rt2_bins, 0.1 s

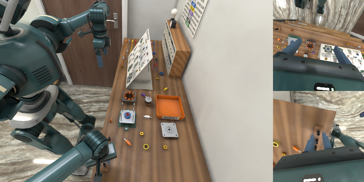R 385 -290 54, 0 0 -100, -92 -38 0, 26. L 317 155 275, 0 0 -100, 0 100 0, 110. Base. Camera 488 -463 687, 3 69 -72, 100 3 7

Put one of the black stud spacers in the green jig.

0 128 128 123 128 128 128 195 128 128 128 128 128 128 0 128 128 128
